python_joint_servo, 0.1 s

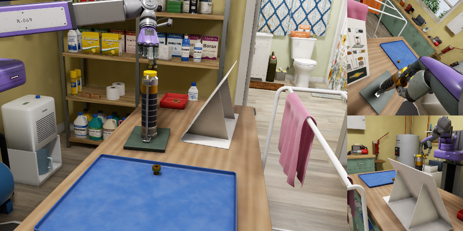R joints -35 97 159 -37 -106 99, 620 265 286, 0 0 -100, 32 -95 0, 23, tips 14 27 122, 24 66 123, 6 66 122, -8 28 64, -18 31 56. Torso joints 705. Base. Camera 908 -838 503, -17 92 -34, 98 19 5
arm.servo_j([-0.611, 1.700, 0.159, -0.640, -1.841, 1.722])
arm.gripper.move(0.023)
arm.move_thumb(0.014, 0.027, 0.122)
arm.move_index(0.024, 0.066, 0.123)
arm.move_middle(0.006, 0.066, 0.122)
arm.move_ring(-0.008, 0.028, 0.064)
arm.move_little(-0.018, 0.031, 0.056)
torso.move(0.705)
base.move(0.000, 0.000, 0.000)

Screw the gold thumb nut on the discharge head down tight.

arm.servo_j([-0.603, 1.711, 0.109, -0.631, -1.576, 1.345])
arm.gripper.move(0.024)
arm.move_thumb(0.014, 0.028, 0.121)
arm.move_middle(0.006, 0.068, 0.122)
arm.move_ring(-0.008, 0.029, 0.064)
arm.move_little(-0.016, 0.031, 0.056)
